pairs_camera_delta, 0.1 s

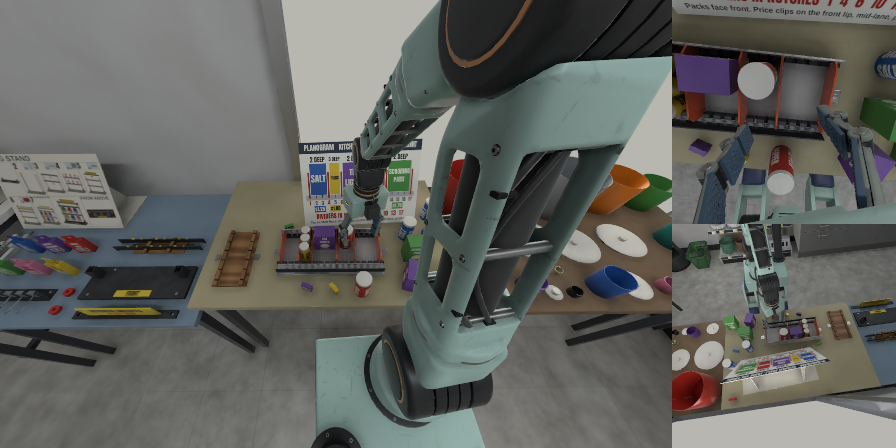R 72 31 672, 0 62 78, 93 -29 23, 86. Base. Camera 1477, 0 -62 -78

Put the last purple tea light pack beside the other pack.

position x=+24 y=+1 z=+7 rotation rx=-0.3 ry=-13.7 rz=-17.1 | base forward=+0 left=+0 turn_left=+0.0
